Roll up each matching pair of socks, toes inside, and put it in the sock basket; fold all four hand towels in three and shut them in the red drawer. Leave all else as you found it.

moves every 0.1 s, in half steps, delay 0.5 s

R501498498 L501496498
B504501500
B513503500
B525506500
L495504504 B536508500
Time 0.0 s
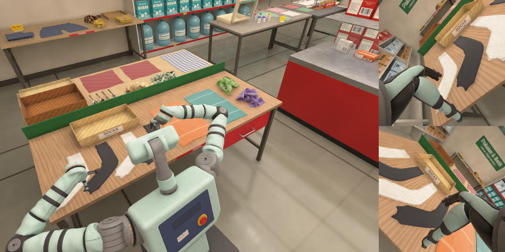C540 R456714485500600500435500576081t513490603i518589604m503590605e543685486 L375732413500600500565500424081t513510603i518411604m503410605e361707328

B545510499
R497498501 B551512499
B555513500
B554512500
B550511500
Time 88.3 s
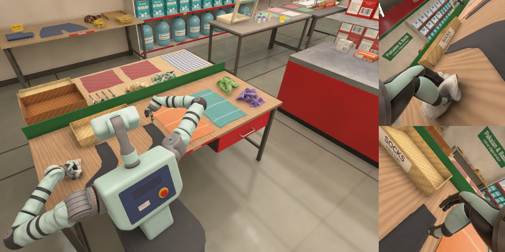C540 R434747557500600500435500576051t513508605i517571605m504571606e516687512 L338765454498598522509522403021t513478605i518447606m503443605e330739350

Lt503475487
Lt504476488i503520491
Li502521491m500507498
hold
Lt503476488
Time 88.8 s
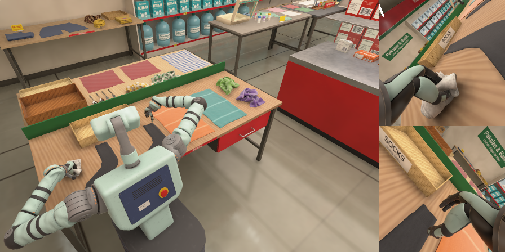C540 R434747557500600500435500576051t513508605i517571605m504571606e516687512 L338765455498598522509522403007t513468602i514450605m504446604e330739350

Lt504475487i501522490m500508497
Lt504475487
hold
L499502497498500499500
L500498500494498498500
L499494502487498498500
L498488503482496498500
L497482505479496498500t502474487
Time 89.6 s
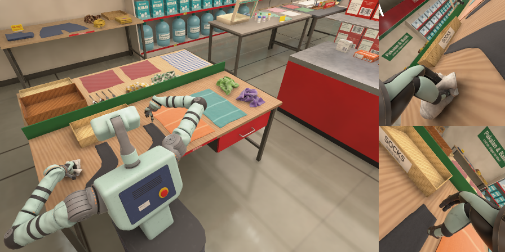C540 R434747557500600500435500576051t513508605i517571605m504571606e516687512 L338765455498598522508522403006t514467603i517450605m504448603e330739350

L497480508476494496500
L497480508475494498500
L496480509475494498500i498522490
L496480509475494498500m500507498
L495480511475494495500t503473486
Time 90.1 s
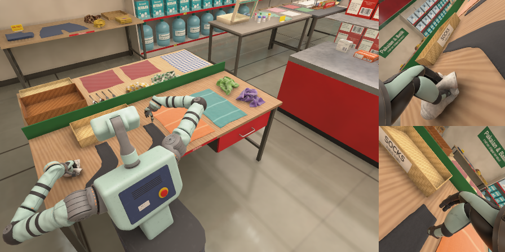C540 R434747557500600500435500576051t513508605i517571605m504571606e516687512 L338764455499599513510513401005t514468603i518451605m504449603e328736354

L495480514475494495500m500507498
L495482514476494496500t503472485i499522489m500508497
L493484514476492496500
L493486517476492496500i499523489
L492488519476494496500
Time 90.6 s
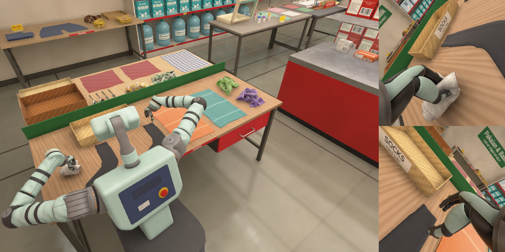C540 R434747557500600500435500576051t513508605i517571605m504571606e517687512 L337760457501599490516490402005t514468603i518451605m504450603e323727367

L492492519476494496500t503471485
L492496519477492494500
L492498519477492494500
L491500520477492494500m500507497
L490502522477492494500
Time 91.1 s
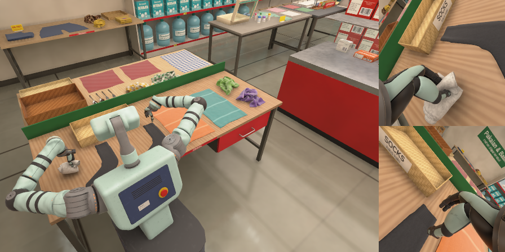C540 R434747557500600500435500576051t513508605i517571605m504571606e517687512 L335756461508594467521466408004t514468604i517452605m504451604e322719382

L490504522477494494500
L491504520477494494500t503470484i499523489
L492508516482494495500
L491516513489494498500
L493518510494496498500m500507497
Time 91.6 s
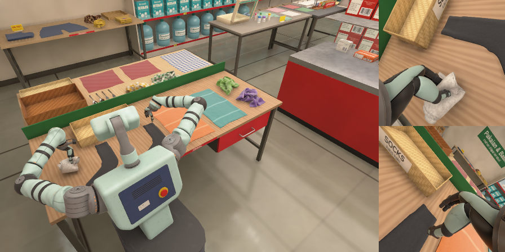C540 R434747557500600500435500576051t513508605i517571605m504571606e517687512 L333755466517583447524445420004t514469604i517452605m504451604e326714397

L497516505496498499500
L499510502t503469484
hold
hold
hold
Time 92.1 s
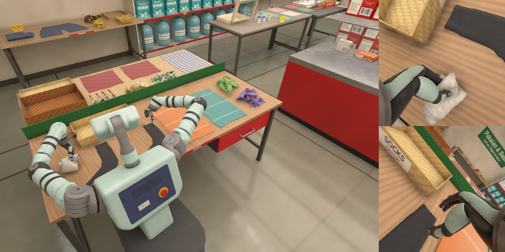C540 R434747558500600500435500576051t513508605i517571605m504571606e517687511 L330758472525571434525430433004t514469604i517453606m504452604e333712411

L499498497m500507497
L499498497500498500500
Lt502479490i499514493m500502498
L502496497502500501500t500499498i500498498m499493500
L502498497504500501500t499513500i501486499m499486501
Lt499516501i501485500m499486502
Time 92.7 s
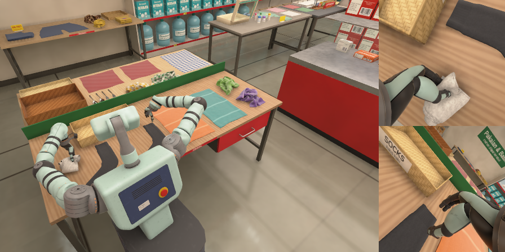C540 R434747557500600500435500576051t513508605i517571605m504571606e517687511 L329761473526570433525428435004t514469604i517453606m504452604e335713414

L499498497502500501500t499517501i501485500m500489501
L501496498503500502500t500509500i500494500m500496500
Lt500502500i500499500
L499498497503500499500m500501500
L499498497503500499500t500498500
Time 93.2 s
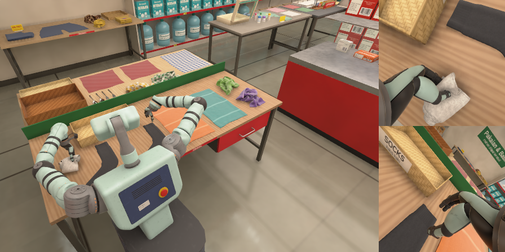C540 R434747558500600500435500576051t513508605i517571605m504571606e517687511 L329761473526571434526429434012t513471604i517449605m504446604e335713413

Li500501500
L501496496502500501500
hold
hold
hold
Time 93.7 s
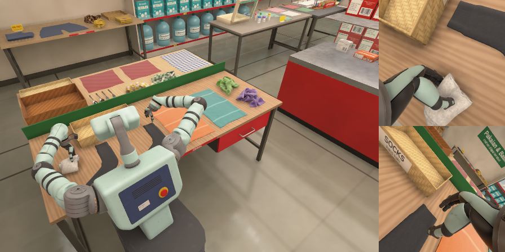C540 R434747557500600500435500576051t513508605i517571605m504571606e517687511 L329761473525572436527431433036t513485604i518437605m503436605e334713412

hold
L498494506504500501500t500503500i500497500m500497500
L494492513508500503500t500508500i500492500m500492500
L492488516509500504500t500514500i500486500m500487500
L490482518514500505500t500517500i500483500m500483500
L494478508519500508500t500518499i500485500m500482500
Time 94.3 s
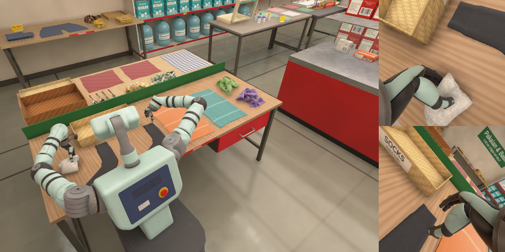C540 R434747557500600500435500576051t513508605i517571605m504571606e517687511 L329761473525573436527432432035t513484604i518437605m503437605e334714412

L499474497522498510500t500515499i500489500m500485500
L500472490525498510500i500493500
L498470489528498509500i500495499
L497470486528498509500m500499500
L497472486525498510500
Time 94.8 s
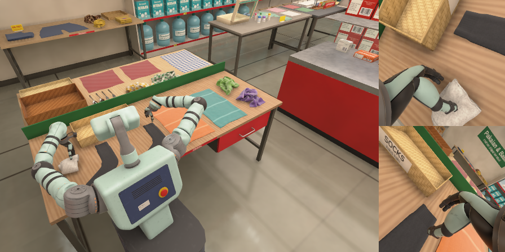C540 R434747558500600500435500576051t513508605i517571605m504571606e517687511 L327759478522579443529439426065t513499605i518422605m503422605e334713413

L498476484525496510500
L498480482525496510500e486516457
L499482477525498510500
L499484473525498510500
L500484468525496510500
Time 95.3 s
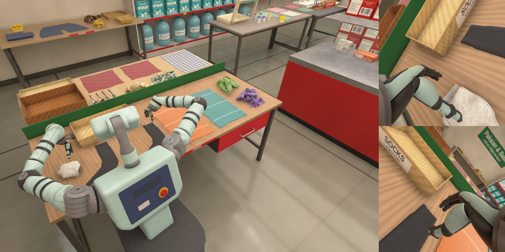C540 R434747557500600500435500576051t513508605i517571605m504571606e517687511 L326752477514593465536462415081t513510603i518411604m503410605e327713400

L500486464524496511500
L500490464522496510500
L502492465522498507500
L500494471515498506500
L500494478509498504500
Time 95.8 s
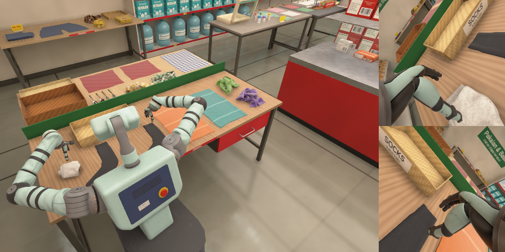C540 R434747557500600500435500576051t513508605i517571605m504571606e517687512 L326748472505599489541488410081t513511603i518411604m503410605e322715385

hold
L502498497
L501498498500500500500
hold
L502498497t500492502i500503501m500503500
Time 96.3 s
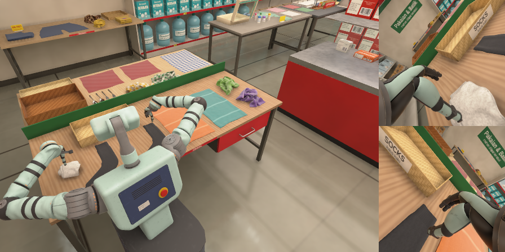C540 R434747557500600500435500576051t513508605i517571605m504571606e517687512 L325746464496600507544508411081t513511603i518411604m503410605e321717369

L507500490502500501500t500486501i500508501m500509500
L512502482503500502500t500484501i500511501m500512500
L518504474506500502500i500513500m500512500
L521508469508502503500t500495500i500505500m500506500
L522514467509502504500i500505500m500505500
L522518467509500504500t500497500i500501500m500501500
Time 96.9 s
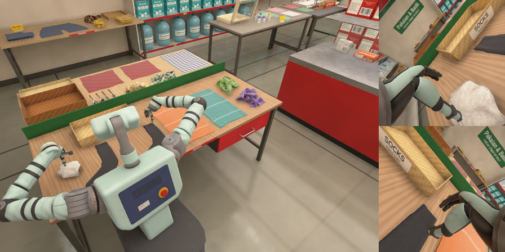C540 R434747557500600500435500576051t513508605i517571605m504571606e517687512 L326746463496600509544510411081t513508604i518412605m503412605e321717367

L519520472509500504500t500493500i500504500m500501500
L517522478508502503500t500499500i500501500
L512524486505500503500t500502500i500501500m500502500
L504526493505500503500
L501530498
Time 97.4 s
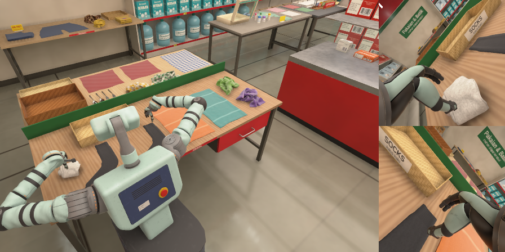C540 R434747557500600500435500576051t513508605i517571605m504571606e517687512 L331749456492598516543518411057t513494604i518425605m503425605e322718358

L501534498
L500534500
L499530502
L499524502
L499518502
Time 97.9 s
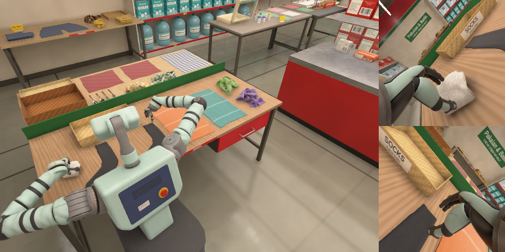C540 R434747557500600500435500576051t513508605i517571605m504571606e517687512 L334756453489597522542525413054t513493604i518427605m503426605e324723352

hold
hold
hold
L500500500t500495500i500505500m500505500
L499500502
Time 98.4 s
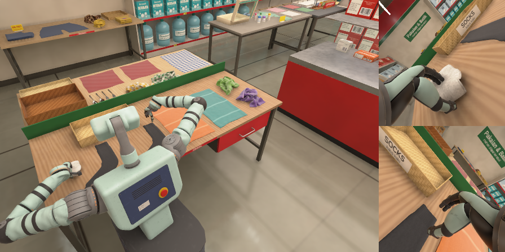C540 R434747557500600500435500576051t513508605i517571605m504571606e517687512 L333765453489597522542525412054t513494604i518427605m503427605e325729351

L499498502t500495500i500505500m500505500
L499498502t500495500i500505500m500505500
L499500502i500505500m500505500
L499500502t500496500i500505500m500505500
L499500502t500496500i500505500m500505500
L499500502t500496500i500505500m500505500
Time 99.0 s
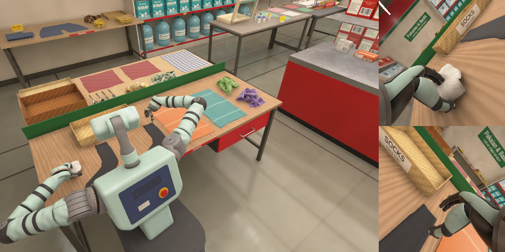C540 R434747557500600500435500576051t513508605i517571605m504571606e516687512 L333766454489597522542525413048t513491604i518430605m503430605e326730352

L499500502t500496500i500505500m500505500
L499500502t500496500i500506500m500505500
L499500502t500496500i500506500m500505500
Lt500496500i500506500m500505500
L499502502t500496500i500507500m500505500
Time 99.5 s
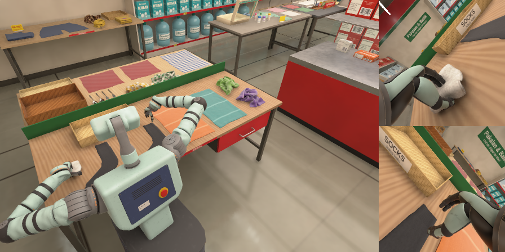C540 R434747557500600500435500576051t513508605i517571605m504571606e516687512 L333766455489597522542525413037t513485604i518436605m503435605e326730353

L499502502t500495500i500507500m500505500
L499502502t500495500i500508499m500505500
L499502502t500495500i500509499m500505500
L499502502t500494500i500509499m500506500
L499504502t500493499i500507499
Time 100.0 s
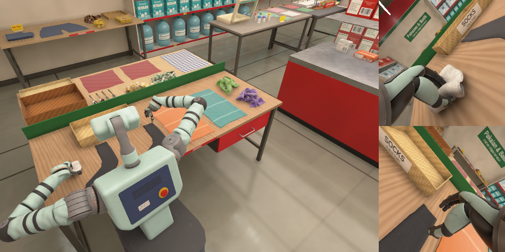C540 R434747557500600500435500576051t513508605i517571605m504571606e516687512 L332765456489597522542525413027t513480605i518442606m503440605e326730353

L499504502t500492499i500502499m500506500
Lt500497499m500504500
Lt501486496i499512496m501505498
Lt503475490i499520493m501509496
Lt504467484i498525489m501512494
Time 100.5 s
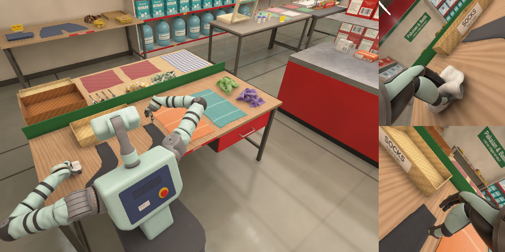C540 R434747557500600500435500576051t513508605i517571605m504571606e516687512 L332765457489597523542525413018t513477605i518448606m503445606e326731354

hold
L501504498
hold
Lt504471485i497522489
Lm500510496
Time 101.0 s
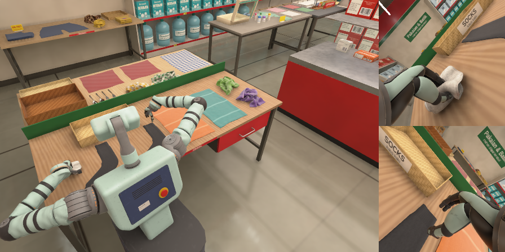C540 R434747557500600500435500576051t513508605i517571605m504571606e516687512 L332765457489597522542525413009t513471604i519452606m504448605e326731355

Li497523489
hold
Lt505470485m500510496
Li497523488m500511496
L498502499497500498500
L498498499492500497500i497523488
L498492499487500494500t505469484
L497488501484500492500i497523488
L496484502480500491500t505468484
L496480502478500490500i497523488
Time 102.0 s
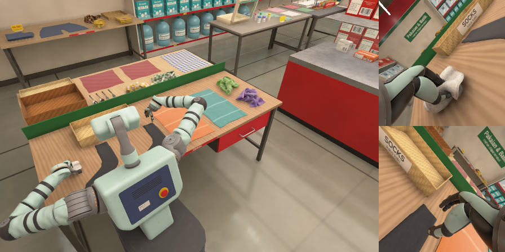C540 R434747557500600500435500576051t513508605i517571605m504571606e516687512 L332765457489597523542525413006t512470604i518454606m503450604e326731355

L498480503478500490500
L498480506478500490500m501510496
L497480505478500490500i497523488
L497482505478500490500
L497482508478498490500t505467483i497523488
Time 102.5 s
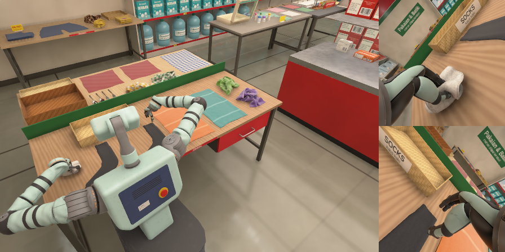C540 R434747557500600500435500576051t513508605i517571605m504571606e516687512 L331763458495599510543511410005t512471604i518455606m502452605e323726360

L495482511478498490500t505466483m502509495
L492484512478500490500
L495486511478500490500
L494486513478500490500
L494490513478500490500
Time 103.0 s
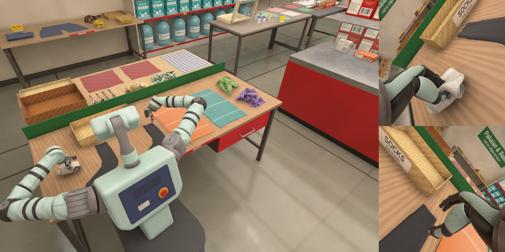C540 R434747557500600500435500576051t513508605i517571605m504571606e517687512 L331759459505599489543488410005t512472605i518456606m502453605e321720370

L494494513480500491500
L494496513480498491500
L492498512478498490500
L492498512478500490500
L492500512480500491500
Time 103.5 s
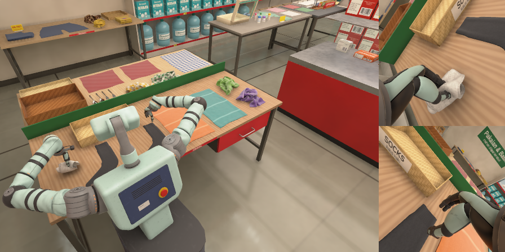C540 R434747557500600500435500576051t513508605i517571605m504571606e517687512 L329755462516594468541465416004t512472605i518456606m504454604e322714382

L492502512480500491500
L492502512478500490500
L494502513478500490500
L494506513481500492500
L495514511485500494500
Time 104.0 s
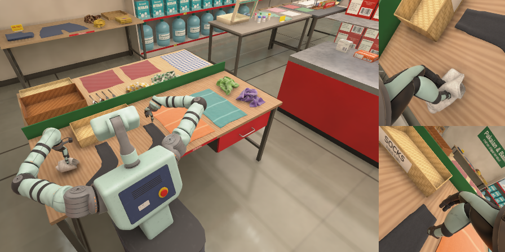C540 R434747557500600500435500576051t513508605i517571605m504571606e517687512 L327755465525583450537444426004t512472605i518456606m504454604e325711395

L496516507489500495500
L498514503491500496500
L500508500
hold
hold
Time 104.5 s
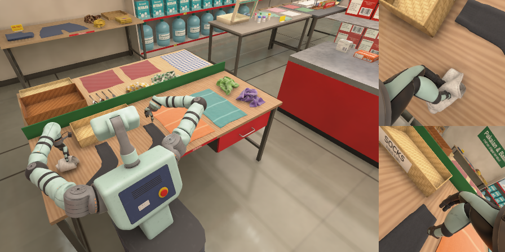C540 R434747558500600500435500576051t513508605i517571605m504571606e517687511 L325756469533568435530427439004t512472605i518457605m504454604e332709410

hold
hold
hold
L502498494
hold
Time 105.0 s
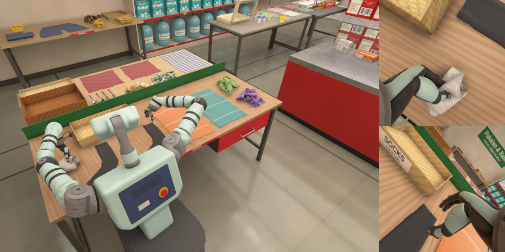C540 R434747558500600500435500576051t513508605i517571605m504571606e517687511 L324759470535562430528421445004t512472605i518457605m504454604e338710418

L502496494
L502496494
hold
hold
L499496497
L498496499
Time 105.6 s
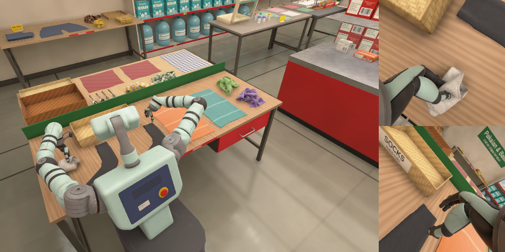C540 R434747558500600500435500576051t513508605i517571605m504571606e517687511 L324759470535562430528422445004t512472605i518457605m504454604e338711417

L498498503
L497500505
L497500505502500501500
L497500505
L497502505503500502500
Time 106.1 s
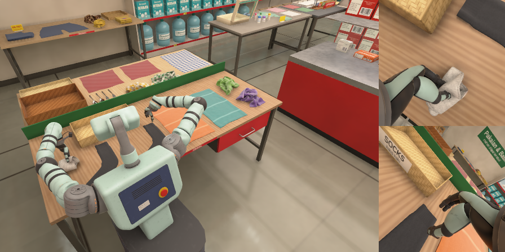C540 R434747557500600500435500576051t513508605i517571605m504571606e517687511 L324759470535562430528422445004t512472605i518457605m504454604e338710417

L498504503
L499504502504502501500
L499504502506502502500
L501504498503500502500
L502504497
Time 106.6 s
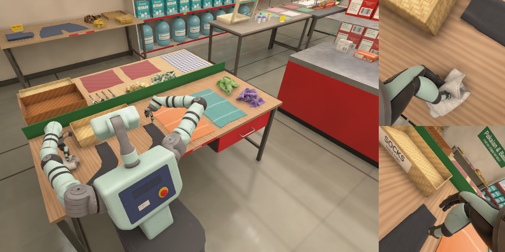C540 R434747558500600500435500576051t513508605i517571605m504571606e517687511 L322760473535563431529422444004t512472605i518457605m504454604e342710422

L503502495502500501500
L503498495
hold
hold
hold
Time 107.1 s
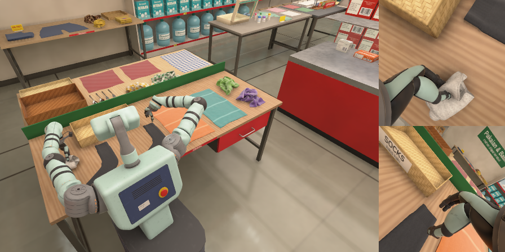C540 R434747557500600500435500576051t513508605i517571605m504571606e517687511 L322762475534565432530424442004t512472605i518457605m504454604e344710424

hold
hold
L504496491
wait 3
L502498497503500499500t505468485i497520490m500507497
L502496497504500501500t503479492i498510495m500502499
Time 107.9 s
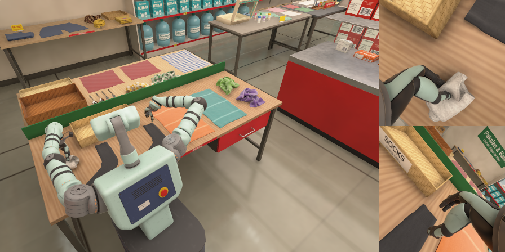C540 R434747557500600500435500576051t513508605i517571605m504571606e517687511 L322762475534566433530425441004t512472605i518457606m504454604e344711424

L501496496503500502500t501497498i499495499m499494501
L501496496503500502500t501506499i500486500m499490501
L502496497506500502500t501507500i501487500m499490501
L501496496506500502500t501508500i501489499
L501496496503500502500t501506500i500497499m500498500
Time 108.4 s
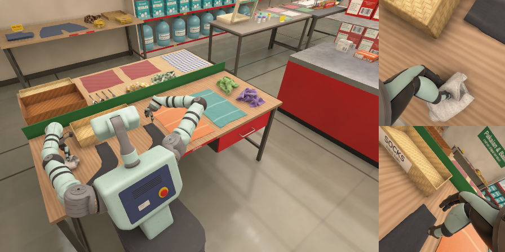C540 R434747558500600500435500576051t513508605i517571605m504571606e517687511 L322762475534567433530425440004t512472605i518456606m504454604e343711423

L502496497503500502500i500501500
Lt500499500
Lt500495500i500499500
Lt500488498i500503499m500503499
Lt501484496i500506498m500505499
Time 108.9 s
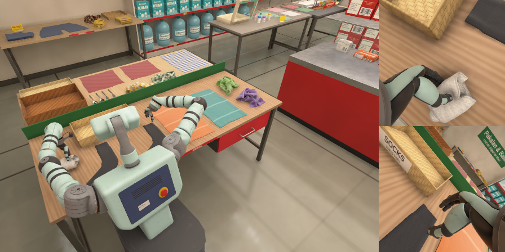C540 R434747557500600500435500576051t513508605i517571605m504571606e517687511 L321762476532570436531428438024t512478604i518442605m503442605e340711420

hold
Lt501494499
L501496496t500500501i499500500m500501500
L499496497t500502501i500499500
Lt500502501i500498501
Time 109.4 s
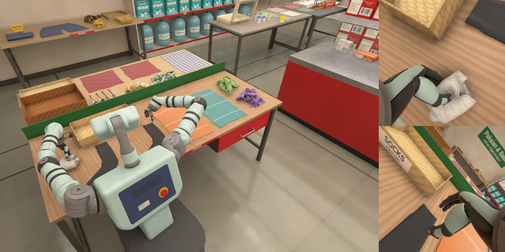C540 R434747558500600500435500576051t513508605i517571605m504571606e517687511 L321762476531571437532429437018t513474603i518444605m503444605e339711419

Lt500502501
Lt500502501m500500501
Lt500502501
L501496496503500499500
L500496500506500502500
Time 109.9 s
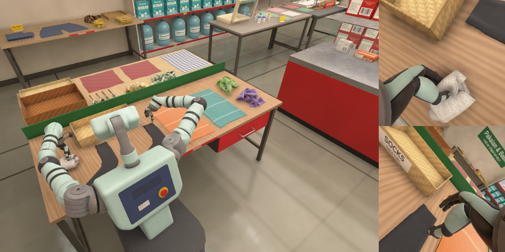C540 R434747557500600500435500576051t513508605i517571605m504571606e517687511 L321762476532571437532429437010t513469603i517446604m503447604e339711419

L498494503509500504500
L496492507513500506500
L496490509514500507500
L495488511516500508500
L496486507519500508500
L497486501520500509500
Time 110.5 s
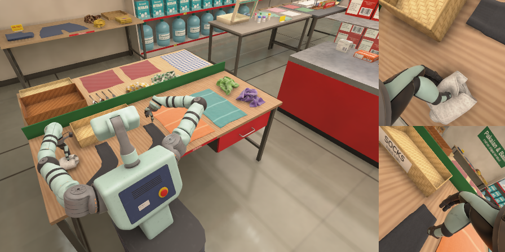C540 R434747558500600500435500576051t513508605i517571605m504571606e517687511 L321762477531573439533432435014t513473604i518445605m503447605e339711419

L499484497520500509500
L501482496519500508500
L502482494519500508500
L502480494519500508500
L500478493519500508500
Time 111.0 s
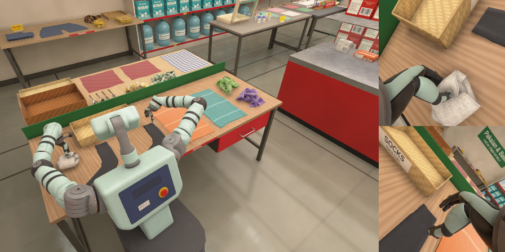C540 R434747558500600500435500576051t513508605i517571605m504571606e517687511 L319760480524583450537445426014t513473604i518445605m503447605e335711413

L500476493519498508500
L501476491517500507500
L501476491514500507500
L500478493513500506500
L499484494509500504500t500506500i500498500m500496500
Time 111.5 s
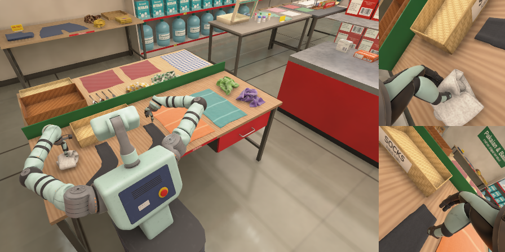C540 R434747557500600500435500576051t513508605i517571605m504571606e517687511 L319756480516593467541463417014t513473604i518445605m503447605e328711402

L499490494506500502500
hold
Lt500502500
hold
hold
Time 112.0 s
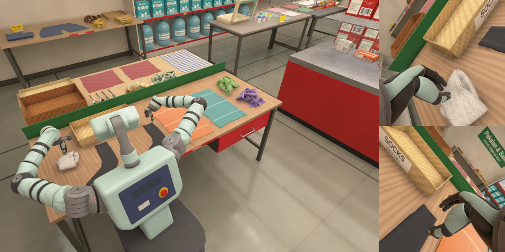C540 R434747557500600500435500576051t513508605i517571605m504571606e517687511 L318751479509598480544478413014t513472604i518445605m503447605e324710394

L501496498
hold
L500496500
hold
hold
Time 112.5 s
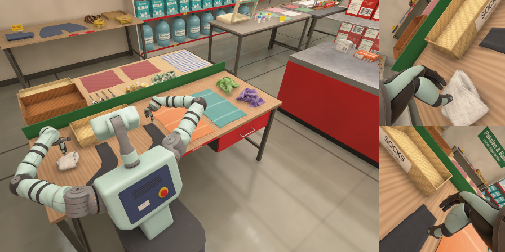C540 R434747557500600500435500576051t513508605i517571605m504571606e517687512 L318750479509598482544480412023t513478604i518443605m503443605e324710392

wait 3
L503496492505500503500t500506500i500494500m500494500
L503494488509500504500t500512500i500489500m500489500
L503490481514500507500t500517500i500484500m500484500
L505488475518500510500t500519500i500482500m500483500
L507486471520500509500t500519500i500482501m500482500
L507488468522500510500t500517499i500484500m500482500
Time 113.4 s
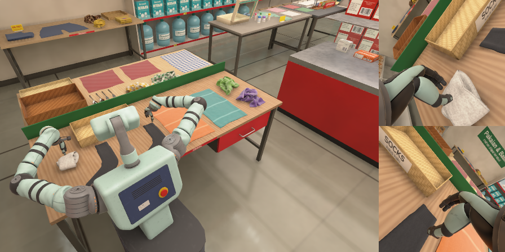C540 R434747557500600500435500576051t513508605i517571605m504571606e517687512 L318750479509598482544480412023t513478604i518443605m503443605e324710393

L507488468522500510500
L508490474519500508500i500495498
L506492480515500506500
L503494485511500505500t500501500
L503494492
